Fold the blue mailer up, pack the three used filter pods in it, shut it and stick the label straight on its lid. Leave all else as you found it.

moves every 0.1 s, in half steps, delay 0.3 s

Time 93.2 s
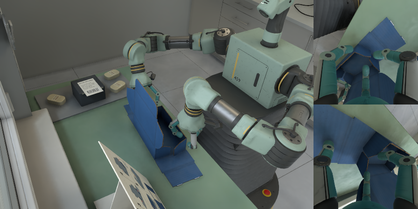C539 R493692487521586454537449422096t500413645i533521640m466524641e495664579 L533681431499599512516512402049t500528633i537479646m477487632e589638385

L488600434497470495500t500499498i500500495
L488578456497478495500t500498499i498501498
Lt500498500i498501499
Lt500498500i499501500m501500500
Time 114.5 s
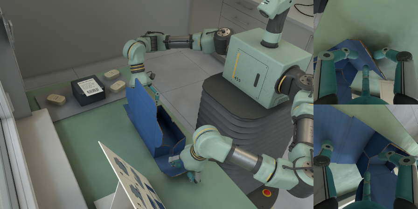C539 R493692488521586454537450422097t500411644i532522641m466524641e496664580 L531702416484593532541535416038t500527632i524487632m477486633e607659377

L491458521522500511500
L490446519528500515500
L488440524525500514500
L485440531521500509500
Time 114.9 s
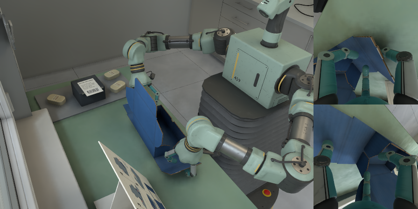C539 R493692488521586454537450422097t500412644i533523641m466524641e496664580 L529701422486595529542532415038t500527633i523487632m477487633e600658379

L481444537511500503500
L478446543503500501500t500498500
Rt500503502 L473452552491500496500
L470458559482500491500t500496499
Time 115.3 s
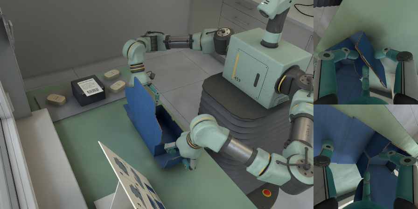C539 R493692488521586454537449422098t500412644i534523640m466523641e496664580 L527694425480590540539544419039t500528633i523487632m477487633e602659378

L468466564475500486500t500495498
Rt500499500 L468474567472500485500
Rt500496498 L468482567470500486500t500497499
Rt500492496 L467490565474500489500
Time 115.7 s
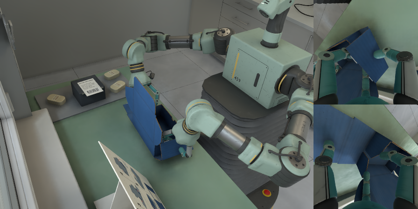C539 R492692489521586454537449422097t500414646i535524641m466523641e496664581 L523686432482591537540541418039t500528633i523487632m477487633e595654381

L469498562482500491500
L473502555t500499500
L485492528
L499482503t500500501
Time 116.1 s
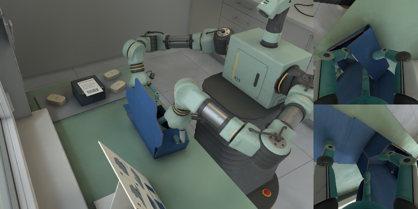C539 R492692489521586454537450422096t500413646i533522641m466524641e496664580 L519683442489597523543526413037t500525632i523487633m477486633e582645389

L504478491
hold
L502492495
hold
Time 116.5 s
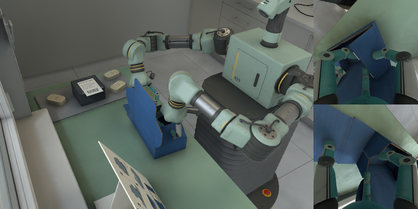C539 R492692488521586454537450422097t500412646i533522641m466524641e496664580 L517682446490597520543522413037t500526632i524486633m477486633e577642394

Lt500500499
hold
L502496499t500505500i503498500m497498500
L510480481501500502500t500507500i504497500m496498500
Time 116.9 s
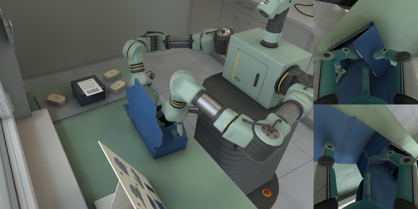C539 R492692488521586454537450422097t500412646i533522641m466524641e496664580 L517681445490597520543523413038t500526633i524486633m477486633e578641393

L522462457504500503500t500507500i504498500m496498500
L537458424509500504500t500505500
L550466397512500505500
L558484379517500507500t500499500
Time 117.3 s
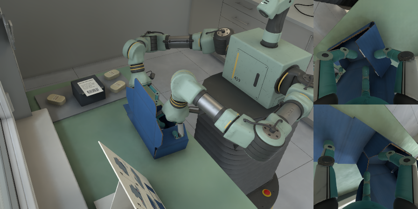C539 R492692488521586454537450422097t500413646i533522641m466524641e496664580 L518679443490597521543523413045t500531632i526485633m474485633e578640392

L562500372521500509500t500498500
L560520378522500511500
L554534392522500511500
L538532426t500499500
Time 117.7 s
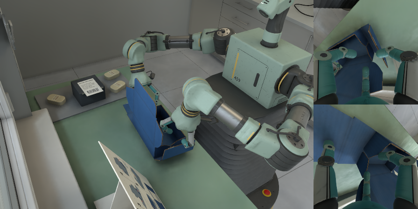C539 R492692488521586454537450422097t500412646i533522641m466524641e496664580 L526674428487595527542530414049t500534632i528484633m472484633e590639384

hold
L506508486503500501500
hold
hold
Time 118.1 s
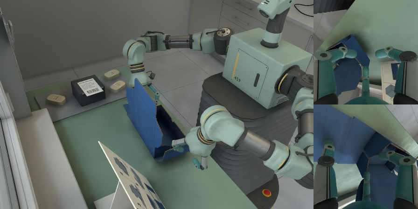C539 R492692488521586454537450422097t500412645i533522641m466524641e496664580 L533678413482591537540541418048t500533632i528484633m472484633e608646375

hold
L489524501505500502500
L481548503512500505500
L475562518518500509500
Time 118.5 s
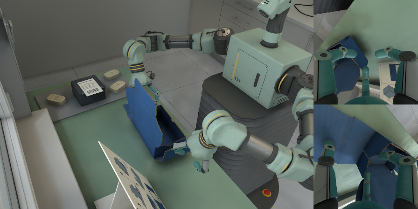C539 R492692488521586454537450422097t500412645i533522641m466524641e496664580 L534679411481591538540542419048t500532632i528484633m472484633e610647375

L471558536524500512500
L467544558534498518500
L461528572545498521500e496596518
L460516578552498525500
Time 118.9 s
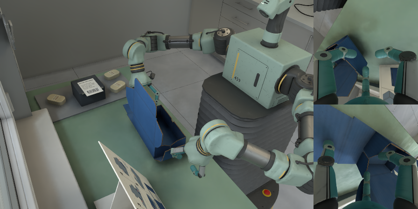C539 R492692488521586454537450422097t500412645i533522641m466524641e496664580 L532685411479588542539547421048t500532632i528484633m472484633e610652375

L461510577552500525500
L466508568541500521500
L471506561525500514500
L473502552506500503500
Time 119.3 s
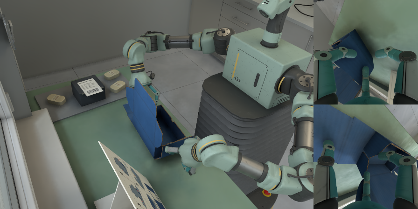C539 R492692488521586454537450422097t500412645i533522641m466524641e496664580 L526690421471575559533566433048t500532632i528484633m472484633e610665377

L476498549490500494500i500499500
L477492546476500488500
L478488543469500485500
L483488532473500487500
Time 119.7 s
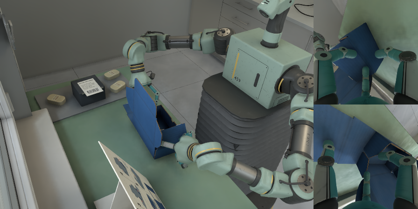C539 R492692488521586454537450422097t500412645i533522641m466524641e496664580 L521691432465561571527579445048t500532632i528484632m473484632e608675380

L488494524m498497502
Li502498502
Li502498502m497497502
Li502498502m497497502
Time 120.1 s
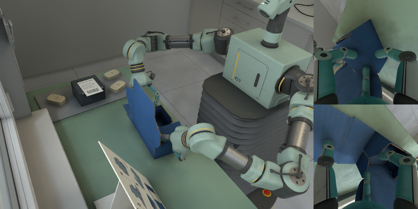C539 R493692488521586454537450422097t500412645i533522641m466524641e496664580 L519689437469572562532569435045t500532632i526485631m474486631e601669381

Li503498502m497498502
Li503499502m497498502
Li503499502m497499502
Lm497499502
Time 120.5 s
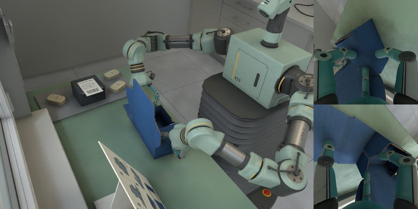C539 R492692488521586454537450422097t500412645i533522641m465524641e496664580 L518689438470574560533567434047t500532632i527484632m473484632e599667382

hold
Li502500501
Lm497500501
L497502506493500495500i502501501
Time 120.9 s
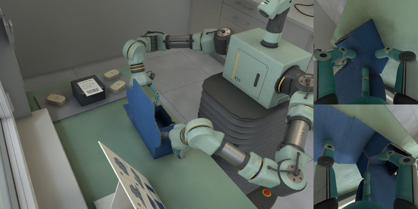C539 R492692488521586454537450422097t500412645i533522641m465524641e496664580 L518689438470574560533567434049t500532632i528483633m472483633e599667382

L491502516475500486500
L486504525453500475500i501501501
L486508525435500467500m498500500
L490514519426500462500
L493520508426500462500
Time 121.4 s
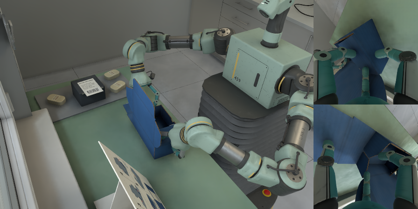C539 R492692488521586454537450422097t500412645i533522641m465524641e496664580 L518689438471576558534565432049t500532632i529484633m472483633e598666382

L496522502433500468500
L497516499454500477500
Li500501500m500501500
Li500501500
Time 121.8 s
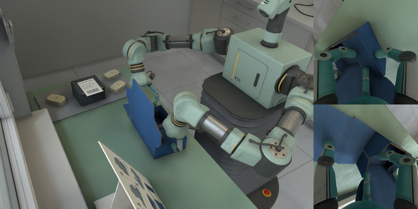C539 R492692488521586454537450422097t500412645i533522641m465524641e496664580 L517692441487595528542531415050t500532632i528484633m471483633e583650389

Lm501501499
L499502498497498499500
hold
Li499500500m501500500
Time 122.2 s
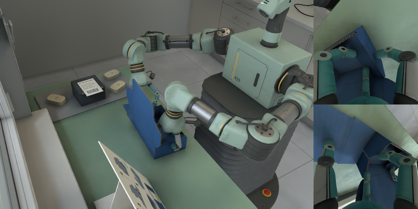C539 R492692488521586454537450422097t500412646i533522641m465524641e496664580 L517693441496600509544510411049t500532632i528484633m471484633e576642394

hold
L499506498496500497500
L497520499490500494500
L498534501484500491500
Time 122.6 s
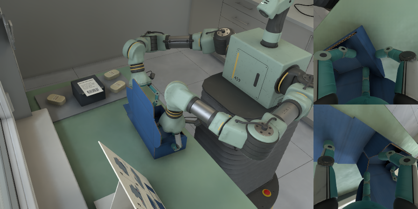C539 R492692488521586454537450422097t500412646i533522641m465524641e496664580 L517694440496600508544509411049t500532632i529484633m472484632e576642395

L497544504
L497544504
L497532504496500497500i500501500
L498518501m499501501
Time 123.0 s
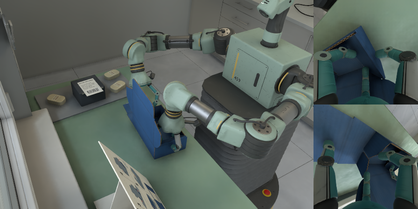C539 R492692488521586454537450422098t500412645i533522641m465524641e496664580 L517696440498600504544505410048t500532632i528484633m473484632e574642396

hold
Lm498501501
Li501501500
hold
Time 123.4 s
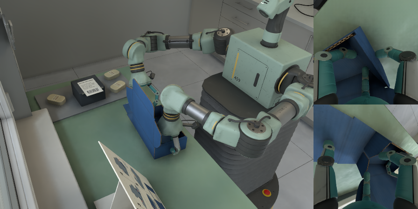C539 R492692488521586454537449422099t500412645i534523641m464525641e496664580 L517700441500600501544501410047t500532632i527484633m473484632e573643398

L500506500t500495500i495504500m504504500
L502512499t500491500i493505499m507505499
L499518498t500493497i490507494m511507494
L492518493t500488493i484510488m517511487
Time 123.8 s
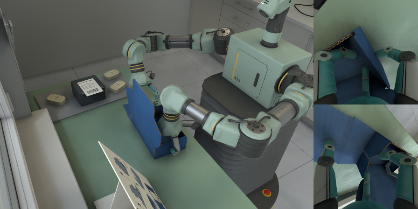C539 R492692488521586454537449422099t500412645i535523641m464525642e496664580 L517701441500600501544501410047t500532632i527484633m473484633e573644398

L487516489t500485491i482512485m520512484
L487512489i486509490m514510490
L490508489t500482492i489509494m511509494
Rt500504501 Lt500483494i492508498m507507499
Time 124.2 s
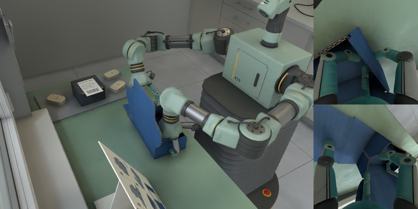C539 R492692488521586454537449422098t500412645i534523641m465524641e496664580 L517702440500600500545500410029t500527631i517489628m483488628e573644398

Rt500504500 L495506496i492507498
Rt500501498 Lt500489496i495504498m504504499
Rt500501498 Lt500494498i498501500m500502501
Rt500498499 Lt500497500i501499502m497500502
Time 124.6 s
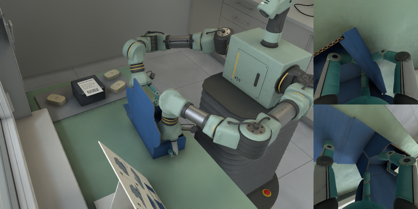C539 R492692489521586454537449422098t500412645i533523640m464524642e496664580 L516703438500600500545500411010t500520629i508494625m494494624e573645398

Rt500503503 Lt500499501i503498503m495498503
Lt500501502i505497503m494497504
Lt500502502i506497503m494497504
L499500503t500502502i505498503m495498503
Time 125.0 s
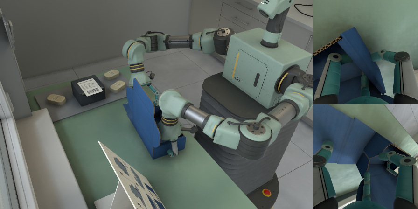C539 R492692489521586453537449422098t500413643i533524640m464526641e496664581 L516704438500600500545500410010t500520630i508494627m493494626e573645398

Li505498502m495499502
Lt500499500i504499502m495500502
Lt500498499i502500501m497501501
hold
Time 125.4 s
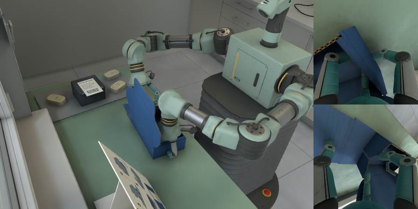C539 R492692489521586454537450422097t500414645i533523640m465525641e496664581 L515704438500600500544500410021t500523633i514490630m487490630e573645398

L501500497t500496499i498502500m500502501
L500500496
L502500495m501503500
L502502495i498502499
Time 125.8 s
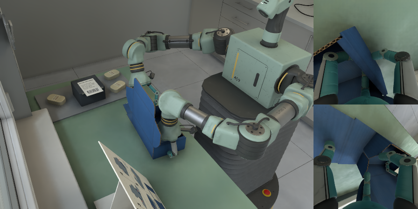C539 R492692489521586454537450422097t500414645i533523640m465525641e496664581 L516704438500600500544500410024t500523633i516490631m485490631e573645398

L503502494t500497499m502502499
Li498502499
Li497502499m502503499
Lt500498499i497503498m503504498
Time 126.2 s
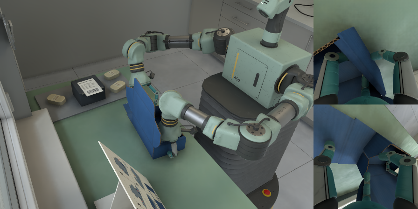C539 R492692489521586454537450422097t500414645i533523640m465525641e496664580 L516704438500600500544500410021t500520632i515491632m486490631e573645397

Lt500498499i496503498m504504498
Lt500497499
Li497503498
hold
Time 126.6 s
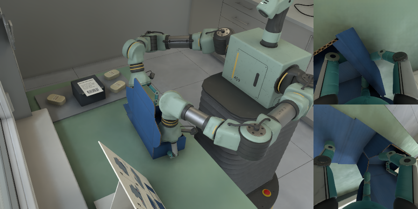C539 R492692489521586454537450422097t500415646i533523640m465525641e496664580 L516704437500600500544500410019t500519632i514490632m486490631e573646397

L501500497m503504498
Lt500496498i496505497m505505496
Lt500495498i494506497m506506496
Lt500495498i494506496m506506496
Lt500495498
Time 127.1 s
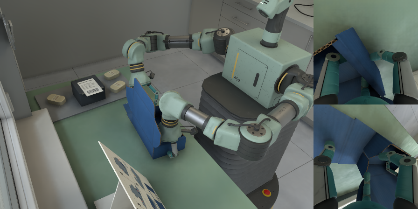C539 R492692489521586454537450422097t500415646i533523640m465525641e496664580 L516704437500600500544500410017t500518632i513491631m488490631e573646397

L503500496t500494498m504506497
hold
Li496506497
L501500497
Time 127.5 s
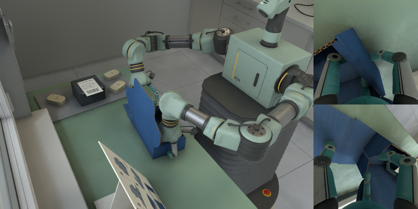C539 R492692489521586454537450422097t500415646i533523640m465525641e496664580 L516705437500600500544500410013t500517632i510492631m491491630e574646397

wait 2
R507508496497498495500t500499500i501498500m500497500 L501500497
R507484496504498498500t500499500i500499500m500499500
R511466494528498510500i501501502m499501502
R517448493553498524500t500498499i503502504m497502504
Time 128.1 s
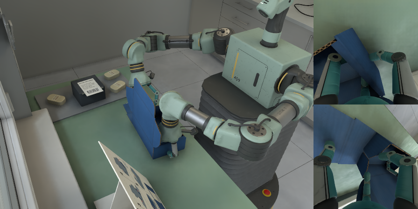C539 R492692489521586454537450422097t500415646i533523640m465525641e496664580 L516704437500600500544500410012t500516632i510492631m491492630e574646397

R526436489571488540500t500497499i503503505m497503505 Lt500496498i499505498m501506498
R536438483572474546500t500499500 Lt500495497i498506497m502506497
R550452474551448541500t500507502i508503503m492502502 Lt500496498i499505498m501506498
R563468465528424528500t500511502i515505501m486504500 Li501504498m500505498
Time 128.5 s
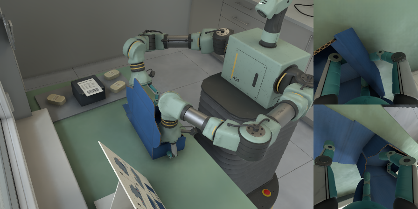C539 R493690489518592464539460417100t500413645i535524642m463526643e493658575 L516705437500600500544500410011t500516632i509492631m492492630e574645396

R573482459509408518500t500513501i515505501m487503500 Li501504499
R579490456501398511500t500512500 Lm500504499
R579492453496394509500t500511500
R581494453495394507500t500509500 Li500505498m501505498
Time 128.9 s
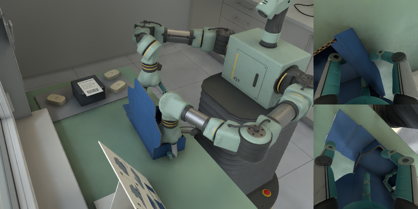C539 R498683487502600494558494418106t500416646i540527646m458529647e490639556 L516705436500600500544500410010t500516632i509493631m491492630e574645396

R581494453495394507500t500508500m499500500 Li501504499m500504499
R583494452496394509500
R581494453496394509500
R581494453495394512500
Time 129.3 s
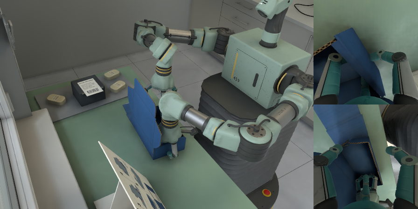C539 R511681479497600495594501466110t500433647i552531647m447531647e491635547 L516705436500600500544500410011t500517632i509493630m491493630e574645396

R581494453495394512500
R581494453496396514500
R578498450498402513500 Lt500495497i500505498m501505498
R569502447498412513500 Lt500495498i501505500m500505499
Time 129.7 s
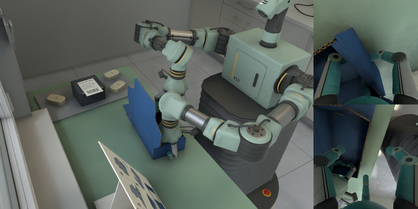C539 R521681472496600492599505515107t500438647i553531647m447531647e492631537 L516705436500600500544500410011t500517632i509493630m491493630e574645396

R554512444498436510500
R537520442498462505500
R520518456 Li501505499m501505498
R509510475 Lt500494497i500505498m501505497
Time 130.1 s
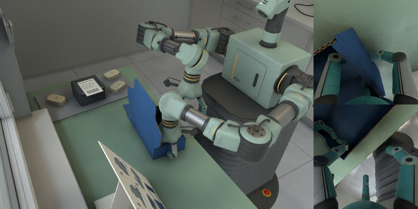C539 R533680464495599488575512565107t500438647i553531647m447531647e496627526 L516705436500600500544500410010t500517632i509493630m491493630e574645396

Lt500493496i499506497m502506496
Lt500494497m502506497
Lt500496499i502504500m500504499
hold
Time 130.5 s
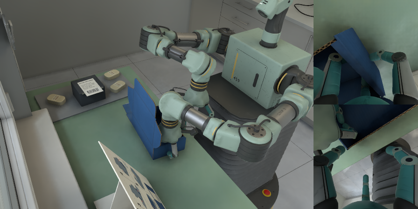C539 R539683456495599486559514580107t500438647i553531647m447531647e499628518 L516705436500600500544500410010t500517632i509493631m491493630e574645396

hold
Lt500494497i501504499m500505498
Li500505498m501505497
R502498504 Li499506498m502506497
Lt500496498i502504499m500504498
hold
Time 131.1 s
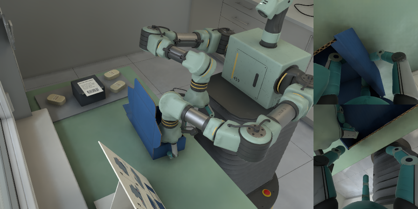C539 R539683455495599486559515580107t500438647i553531647m447531647e499628518 L516705436500600500544500410010t500516632i509493631m491493630e574645396

hold
R498510496 Lm500504499
R496524493
R496532493
R498530496
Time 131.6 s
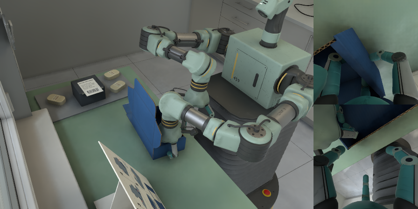C539 R539683455495599486559515580107t500438647i553531647m447531647e499628518 L516705436500600500544500410010t500516632i510494630m491493630e574645396

R500528500
R503526501
R504526503t500501500
R501532502504500498500t500501500
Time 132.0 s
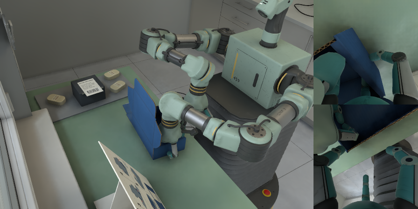C539 R538687454495599486559515580107t500438647i553531647m447531647e499631518 L516705436500600500544500410010t500516632i510494630m491493630e574645396

R501530502t500502500 Lt500495497i500503499m501504497
R499528503t500503501 Lt500494497i498503498m502504497
Rt500504501 Li497504498m503505497
hold
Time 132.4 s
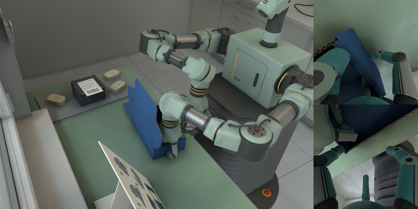C539 R539689454493598483558518579108t500436646i553531647m447531647e498632518 L516705436500600500544500410010t500516632i511495630m491494630e574645396

Rt500505502 Lm503505497
Rt500505502
R499518503t500508502i498498500m503498500 Lt500496498i498503498m502503497
R499506503t500515501i491494500m510494500 Lt500499499i499501499m501501499
